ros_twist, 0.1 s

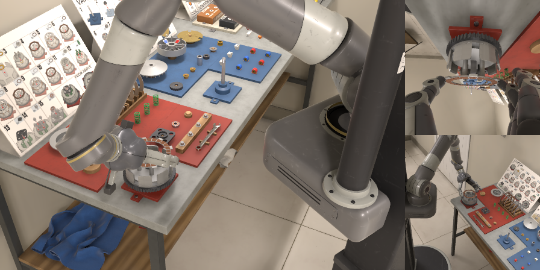R 425 291 111, 39 -66 -64, 87 50 1, 116, tips 0 -72 176, 30 95 177, 0 67 178, -30 95 177. Base. Camera -388 689 862, 65 -45 -61, -57 -82 1

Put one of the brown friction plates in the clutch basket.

twist: {linear: {x: 0.005, y: 0.001, z: -0.056}, angular: {x: 0.04, y: 0.00, z: 0.04}}
gripper: {position: 0.101}
thumb: {thumb_x: 0.000, thumb_y: 0.000, thumb_z: 0.000}
index: {index_x: 0.000, index_y: 0.000, index_z: 0.000}
middle: {middle_x: 0.000, middle_y: 0.000, middle_z: 0.000}
ring: {ring_x: 0.000, ring_y: 0.000, ring_z: 0.000}
cmd_vel: {linear: {x: 0.000, y: 0.000}, angular: {z: 0.00}}
